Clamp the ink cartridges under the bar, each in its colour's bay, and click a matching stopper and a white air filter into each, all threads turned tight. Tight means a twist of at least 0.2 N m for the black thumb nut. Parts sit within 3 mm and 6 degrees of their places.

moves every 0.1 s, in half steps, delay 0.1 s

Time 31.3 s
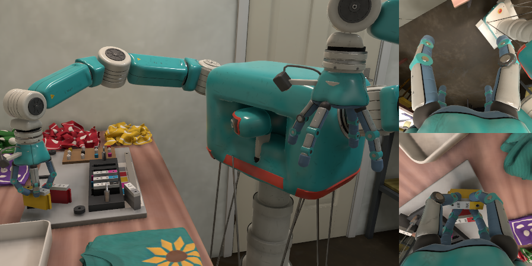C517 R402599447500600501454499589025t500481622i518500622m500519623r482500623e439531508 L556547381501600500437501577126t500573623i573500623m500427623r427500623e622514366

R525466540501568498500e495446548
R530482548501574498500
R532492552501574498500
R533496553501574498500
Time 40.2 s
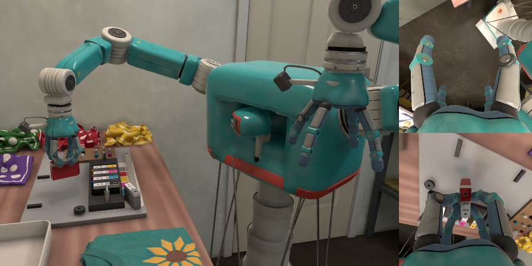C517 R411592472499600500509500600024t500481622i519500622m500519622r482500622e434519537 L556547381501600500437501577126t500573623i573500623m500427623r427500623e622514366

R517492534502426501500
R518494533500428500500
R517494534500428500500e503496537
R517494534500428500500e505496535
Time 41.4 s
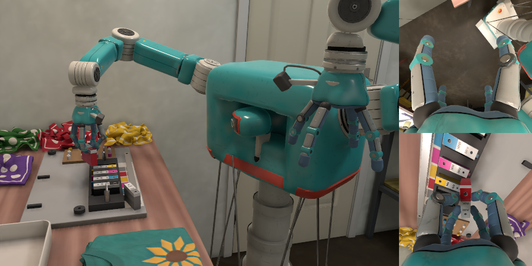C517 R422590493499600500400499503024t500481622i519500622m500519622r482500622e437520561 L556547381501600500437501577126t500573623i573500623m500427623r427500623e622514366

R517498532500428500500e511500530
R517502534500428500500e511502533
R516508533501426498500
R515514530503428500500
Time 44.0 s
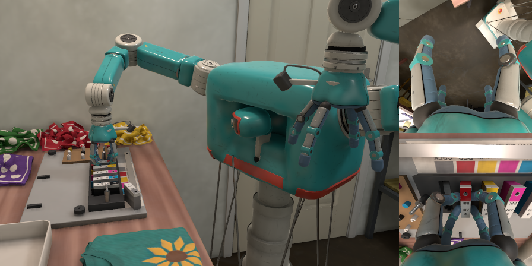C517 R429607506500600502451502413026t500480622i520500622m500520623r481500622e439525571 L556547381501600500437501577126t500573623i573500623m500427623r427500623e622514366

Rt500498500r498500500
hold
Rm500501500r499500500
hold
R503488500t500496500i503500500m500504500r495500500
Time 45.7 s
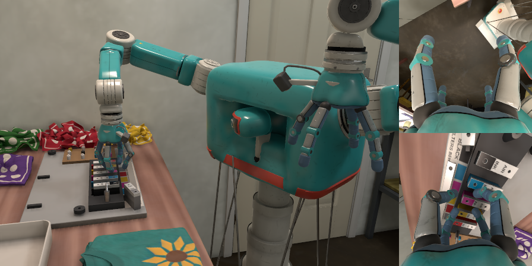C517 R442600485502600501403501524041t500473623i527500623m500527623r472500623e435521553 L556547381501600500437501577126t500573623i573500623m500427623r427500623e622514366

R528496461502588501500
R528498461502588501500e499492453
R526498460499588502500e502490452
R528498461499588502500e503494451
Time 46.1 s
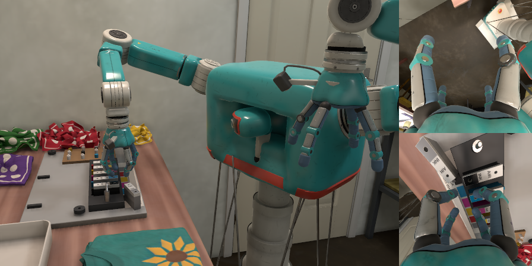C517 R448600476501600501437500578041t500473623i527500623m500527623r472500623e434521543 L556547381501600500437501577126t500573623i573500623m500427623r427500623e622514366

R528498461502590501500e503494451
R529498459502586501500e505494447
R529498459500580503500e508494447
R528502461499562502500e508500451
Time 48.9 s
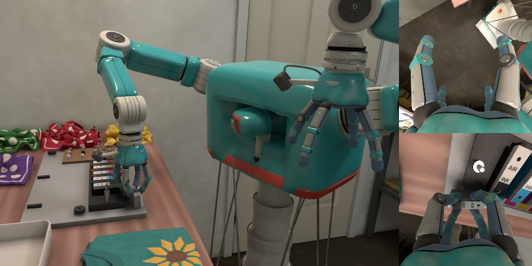C517 R458606461499600499521501598028t500481624i520500624m500522624r478500624e436522522 L556547381501600500437501577126t500573623i573500623m500427623r427500623e622514366

Rt500511496i490500495m500489495r513500495
Rt500514493i485500491m500483492r519500491
Ri485500492
Rt500512494
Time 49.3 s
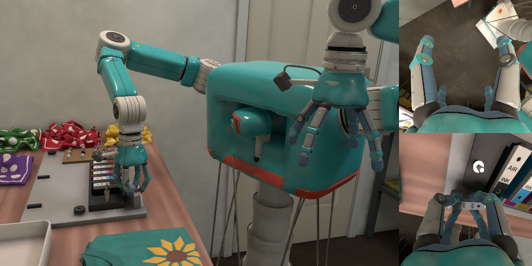C517 R458606461499600499521501598024t500483623i517500622m500521622r480500623e436522522 L556547381501600500437501577126t500573623i573500623m500427623r427500623e622514366

Rr517500492
Rm499485493
hold
R502494501
R502480501
R499464502500498500500
R498440506500492500500
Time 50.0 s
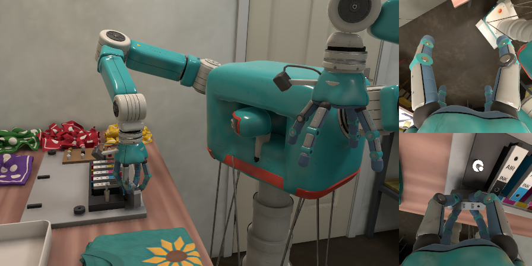C517 R458604461499600499520501598024t500483623i517500622m500520622r480500623e436521523 L556547381501600500437501577126t500573623i573500623m500427623r427500623e622514366

R494424513502482501500i487500493m499485493
R480430535502466501500m499485493
R466448562500454500500m498485493
R453472584500446500500m498485493e497492601
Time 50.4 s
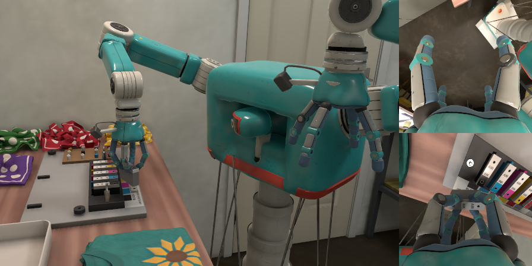C517 R455590466499600500502500600024t500483623i517500622m500520622r480500623e436515530 L556547381501600500437501577126t500573623i573500623m500427623r427500623e622514366

R445490596501440498500i487500494m498485493e501502609
R442496599501438498500m498485493
R442498599500440500500m498485493
R443496597500440500500m498485493
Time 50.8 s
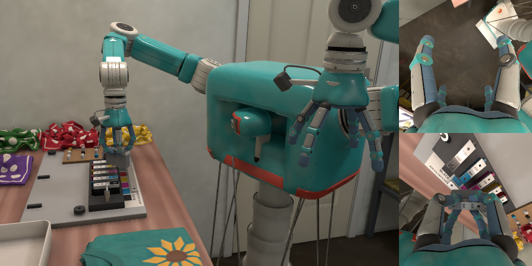C517 R443588487500600500460500592024t500483623i517500622m500520622r480500623e437515553 L556547381501600500437501577126t500573623i573500623m500427623r427500623e622514366

R445498598502440501500m498485493
R443500597502440501500m498485493
R447504592500442500500m498485493
R460526567500454500500m498485493
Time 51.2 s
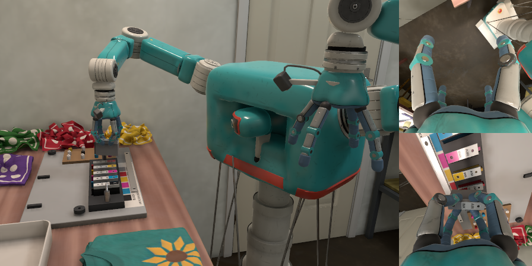C517 R431589508501600500425500566024t500483623i517500622m500520622r480500623e443519575 L556547381501600500437501577126t500573623i573500623m500427623r427500623e622514366

R477548540500468500500m497485493e507508517
R490550517502482501500m497485493
R495538507502492501500m497485493
R500520503m497485493
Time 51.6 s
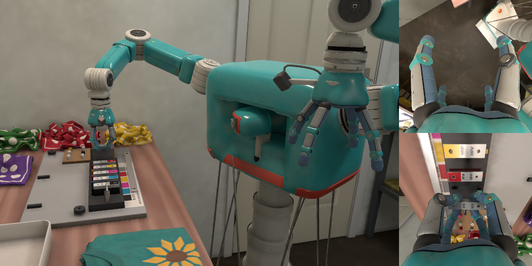C517 R426598516501600501413500549024t500483623i517500622m500520622r480500623e445521581 L556547381501600500437501577126t500573623i573500623m500427623r427500623e622514366

Rm497485493
Rm497485493
Rm497485493
R503498500m497485493
R503504500500500497500m497484493
R503512500m497484493
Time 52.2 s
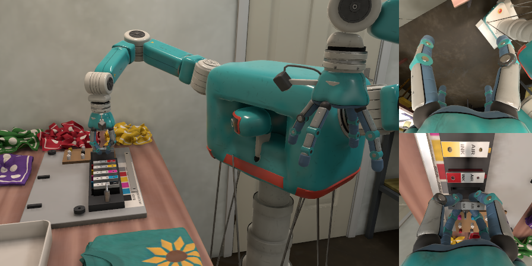C517 R426600516501600501413500549024t500483623i517500622m500520622r480500623e445521580 L556547381501600500437501577126t500573623i573500623m500427623r427500623e622514366

R503518500500500497500m497484493
R502520501m497485493
R500520500m497485493
R500516500i488500494m497485493
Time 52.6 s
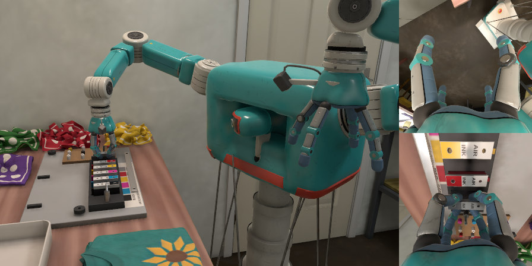C517 R427604516503600501413502549024t500483623i517500622m500520622r480500623e444523579 L556547381501600500437501577126t500573623i573500623m500427623r427500623e622514366

R502508501m497485493
Rm497485493
Rt499511495m497484493
Rt499511495m496484493r518500492
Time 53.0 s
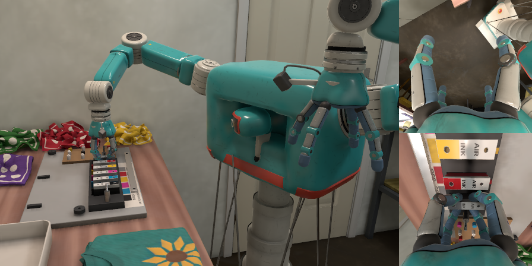C517 R427606516503600501413502549024t500483623i517500622m500520622r480500623e443524579 L556547381501600500437501577126t500573623i573500623m500427623r427500623e622514366

R500498500t499509496i491500496m497488495r514500494
Rt500503499i497500499m499496499r505500499
R500500500t500499500i501500500m500501500r499500500
Rt500498500i502500500m500502500r498500500
Rt500497499i503500499m500503499r497500499
Rt500496500i504500500m500504500r496500500
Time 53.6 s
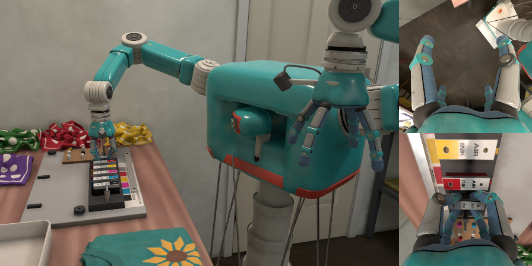C517 R426607516503600501413502549028t500481624i520500623m500522623r478500623e443524578 L556547381501600500437501577126t500573623i573500623m500427623r427500623e622514366

Rt500494499i505500500m500505500r496500499
R502496501t500496500m500504501r497500500
R502484501m500500501r500500501
R506470499r501500500
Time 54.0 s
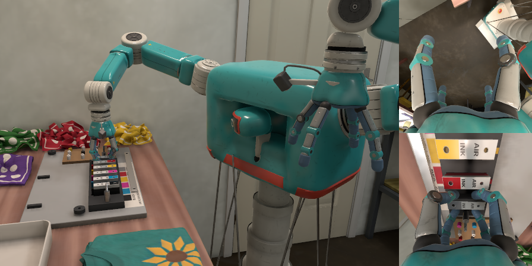C517 R427606516503600501413502549038t500475623i524500623m500527623r474500623e443524578 L556547381501600500437501577126t500573623i573500623m500427623r427500623e622514366

R531462495m500498500
R559462490r501500500
R582478485500502503500
R592500482
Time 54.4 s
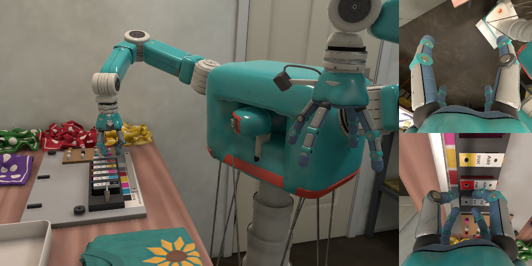C517 R435599514502600501413501549037t500475623i525500623m500526623r475500623e445522580 L556547381501600500437501577126t500573623i573500623m500427623r427500623e622514366

R571530487
R542550493500502500500e482510473
R518550498
R506534499
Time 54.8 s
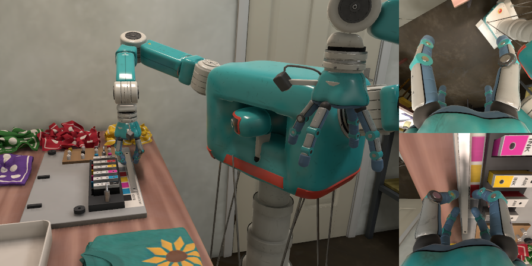C517 R448607511501600501413500550037t500475623i525500623m500525623r475500623e442523576 L556547381501600500437501577126t500573623i573500623m500427623r427500623e622514366

R502516501
R502504501
hold
hold
R500506500499500502500
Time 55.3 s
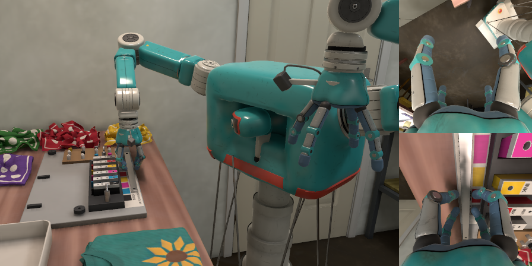C517 R448610511501600501413500550037t500475623i525500623m500525623r475500623e441524574 L556547381501600500437501577126t500573623i573500623m500427623r427500623e622514366

R500516500
R502518501
R502516501
R500510500
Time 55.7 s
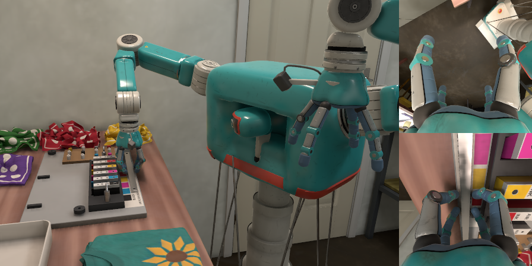C517 R448613511500600501413500550037t500475623i525500623m500525623r475500623e440526574 L556547381501600500437501577126t500573623i573500623m500427623r427500623e622514366

R500502500
hold
hold
Rt500505500i496500501m500495500r505500500
R500500500
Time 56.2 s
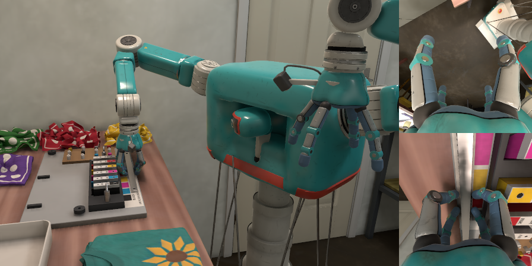C517 R448615511500600501413500550037t500475623i525500623m500525623r475500623e440526573 L556547381501600500437501577126t500573623i573500623m500427623r427500623e622514366

Rt500505500i496500500m500495500r506500500
Rt500505500i494500500m500495500r506500500
Rt500500499i494500500m500499500r506500500
Rt500502499i497500499m500497499r503500499
Rt500508496i489500494m500488495r512500494
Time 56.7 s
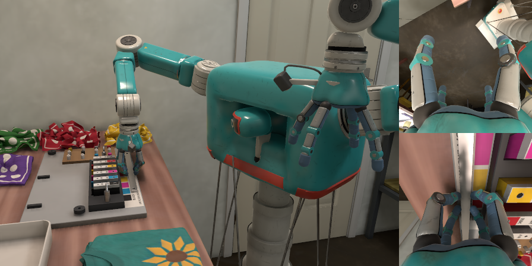C517 R448615511500600501413499550028t500479623i521500624m500521624r479500625e439526573 L556547381501600500437501577126t500573623i573500623m500427623r427500623e622514366

Rt500515493i480500489m500480489r521500488
Rt500518491i476500486m500476486r525500485
Rm500477487
Rt500516492r523500487
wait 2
R502482501t500517491i475500486m500475486r525500486
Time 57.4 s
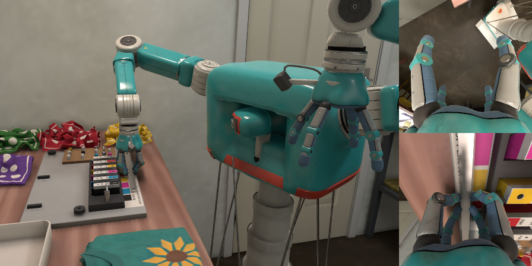C517 R448615511500600501413500550023t500482622i519500623m500519622r482500622e439526573 L556547381501600500437501577126t500573623i573500623m500427623r427500623e622514366

R500464500i475500485m500475485r526500485
R498440496
R494424491500498500500t500518490
R487422476
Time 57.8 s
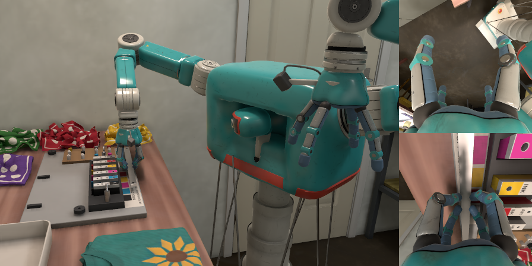C517 R448608511500600501413500550023t500482622i519500623m500519622r482500623e441524575 L556547381501600500437501577126t500573623i573500623m500427623r427500623e622514366

R481432462
R471452445
R464472433e476488437
R460488428e475492428
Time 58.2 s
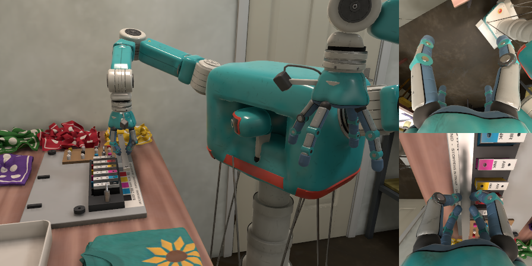C517 R443595503500600500413500549023t500482622i519500623m500519622r482500623e441520571 L556547381501600500437501577126t500573623i573500623m500427623r427500623e622514366

R462498429
R472504446
R483506466499498502500
R492502484
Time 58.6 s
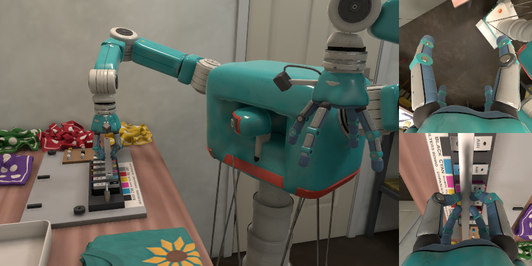C517 R435594488501600501413500549023t500482622i519500623m500519622r482500623e436520557 L556547381501600500437501577126t500573623i573500623m500427623r427500623e622514366

hold
hold
hold
R500500503501500498500
R500504503503500492500
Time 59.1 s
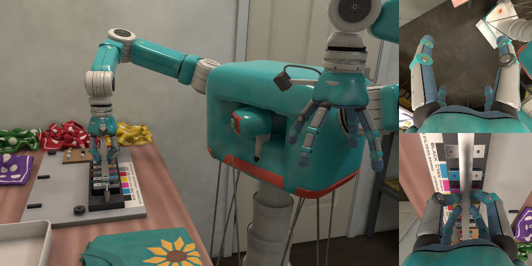C517 R434595486500600500413500549023t500482622i519500623m500519622r482500623e435520555 L556547381501600500437501577126t500573623i573500623m500427623r427500623e622514366

R500506500503500490500
R500506500504500488500
R502506501504498491500
R502508501
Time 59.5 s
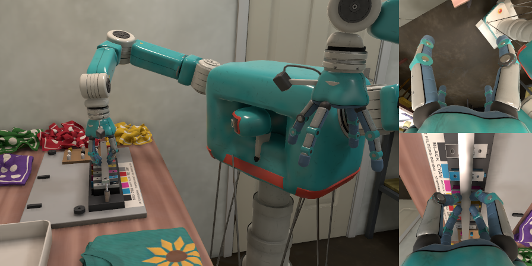C517 R434597486507600502413505549023t500482622i519500623m500519622r482500623e435522554 L556547381501600500437501577126t500573623i573500623m500427623r427500623e622514366

R502508501
R500508500
R500508500
R502508501
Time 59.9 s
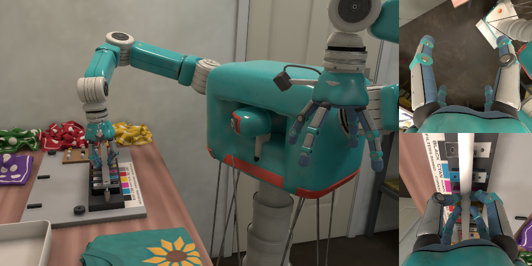C517 R434599486509600503412506548023t500482622i519500623m500519622r482500623e434523553 L556547381501600500437501577126t500573623i573500623m500427623r427500623e622514366

R502508501
R502508501
R502508501
R502506501
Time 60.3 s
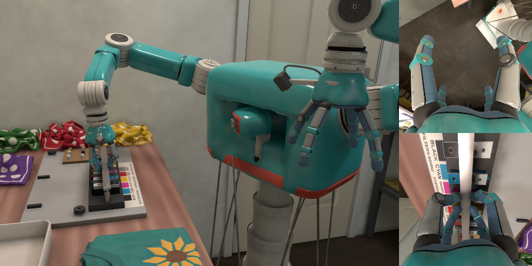C517 R434601486509600504412506548023t500482622i519500623m500519622r482500623e434524552 L556547381501600500437501577126t500573623i573500623m500427623r427500623e622514366

R500504500
hold
hold
R502496501
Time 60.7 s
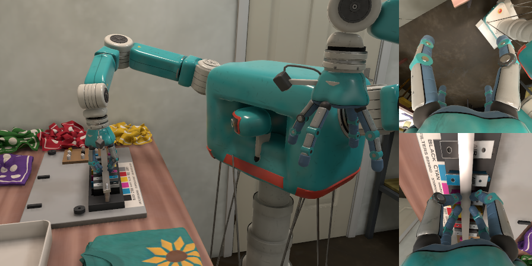C517 R434603486509600504412506548023t500482622i519500623m500519622r482500623e433525552 L556547381501600500437501577126t500573623i573500623m500427623r427500623e622514366

hold
R502498501t500509496i486500494m500486494r514500494
Rt500499500i499500500m500499500r501500500
R502500501t500499500i501500500m500501500r499500500
Rt500498500i503500500m500503500r498500500
Rt500497499i503500499m500503499r497500499
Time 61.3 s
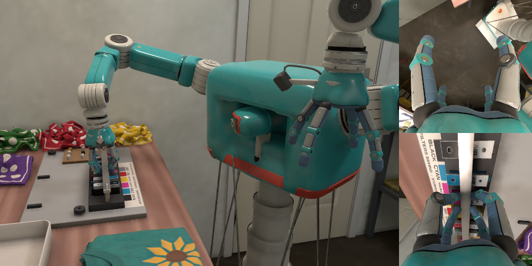C517 R434603486508600503412506548027t500480623i521500623m500520623r480500624e433525552 L556547381501600500437501577126t500573623i573500623m500427623r427500623e622514366

Rt500496500i504500500m500504500r495500500
Rt500495500i505500500m500505500r495500499
Ri503500501m500503501r497500500
R499488502t500500501i500500501m500500501r501500500
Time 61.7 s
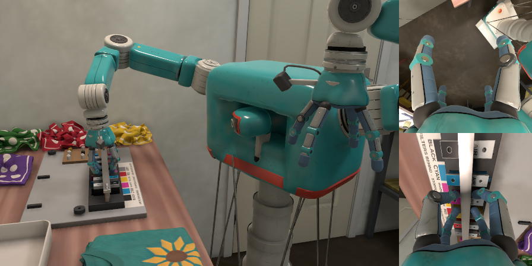C517 R434603486509600504412506548036t500475623i525500623m500525623r475500623e433525552 L556547381501600500437501577126t500573623i573500623m500427623r427500623e622514366

R498474503i499500500m500499500r501500500
R483470517500504500500t500501500r501500500
R457476543500508500500
R435486564500516500500e515492555
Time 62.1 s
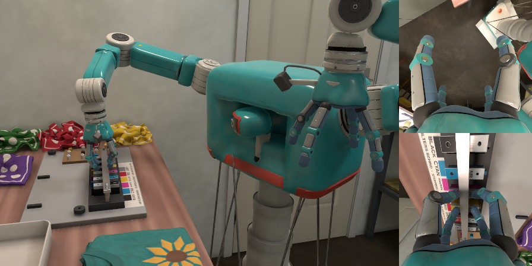C517 R431599489509600504413506550035t500476623i525500623m500524623r476500623e434524554 L556547381501600500437501577126t500573623i573500623m500427623r427500623e622514366

R424494576500528503500e517496556
R422496579502536504500e516502553
R419498583502538504500e517502549
R419498580502538504500e515500538
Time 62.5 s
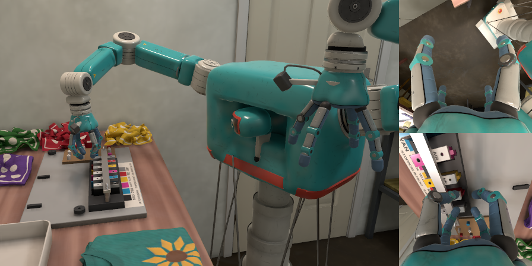C517 R415598505508600502426504567035t500476623i524500623m500524623r476500623e437523566 L556547381501600500437501577126t500573623i573500623m500427623r427500623e622514366

R419498580502540504500
R419498580502540504500
R418498581502538504500
R419498580501538506500
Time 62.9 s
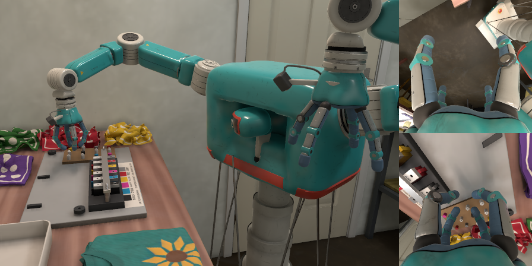C517 R398598523506600502449502586035t500476623i524500623m500524623r476500623e440524573 L556547381501600500437501577126t500573623i573500623m500427623r427500623e622514366

R422498579501538506500
R423502578501538506500
R422508575501538506500
R435522564499532504500
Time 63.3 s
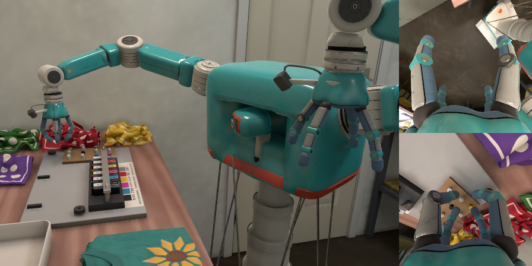C517 R381599540503600501475500597035t500476623i524500623m500524623r476500623e440526574 L556547381501600500437501577126t500573623i573500623m500427623r427500623e622514366

R451540549500522503500
R471548531500512503500e485528480
R488544514e492518487
R497528505499502502500
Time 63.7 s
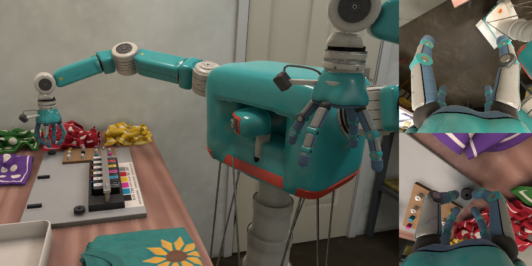C517 R371607549501600501489499599035t500476623i524500623m500524623r476500623e437533570 L556547381501600500437501577126t500573623i573500623m500427623r427500623e622514366

hold
hold
hold
hold
R500506500
